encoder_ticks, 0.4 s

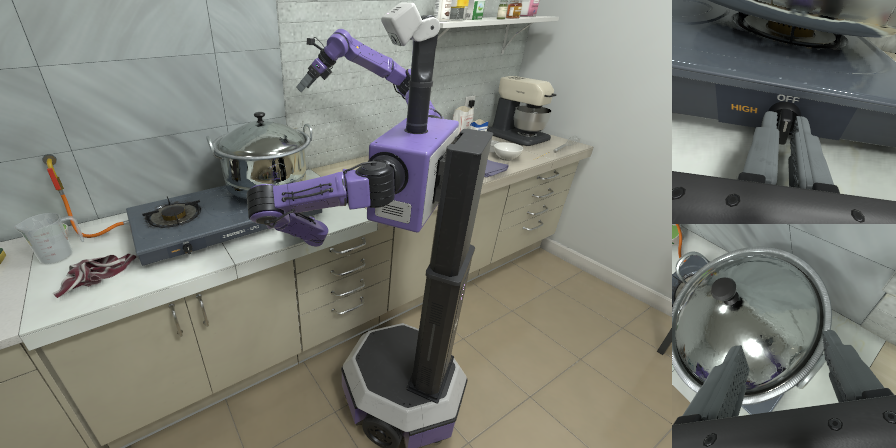R joints 126 52 91 96 63 95 5, 578 -208 495, 67 17 -72, 24 -97 0, 70. L joints 84 35 44 115 -58 71 110, 498 49 40, 83 -50 -24, -51 -86 0, 16. Torso joints 752. Base. Camera -274 1063 779, 42 -75 -52, -87 -49 -1
3481,2640,3088,3146,2770,3133,2103,70,3005,2448,2547,3355,1387,2860,3294,16,752,0,0,2048

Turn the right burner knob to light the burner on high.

3481,2639,3088,3146,2770,3133,2103,70,3005,2448,2547,3355,1387,2860,3294,10,752,0,0,2048
